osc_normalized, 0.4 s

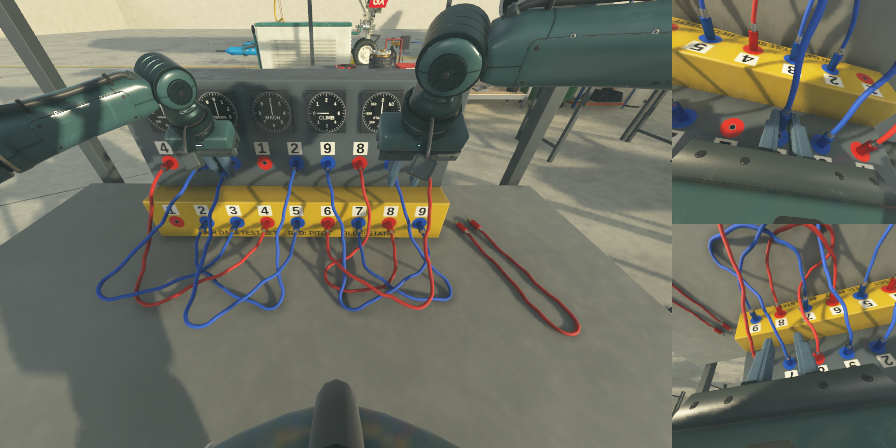R 504 -115 229, 42 0 -91, 1 100 0, 28. L 619 245 182, 42 -1 -91, 1 100 0, 14. Base. Head 0 40. Camera 115 0 447, 77 0 -64, 0 -100 0

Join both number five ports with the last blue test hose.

[0.000, 0.000, 0.000, 0.000, 0.000, 0.000, 0.49, 0.082, 0.004, 0.003, 0.000, 0.000, 0.000, 1.00, 0.000, 0.000, 0.000, 0.000, 0.000]
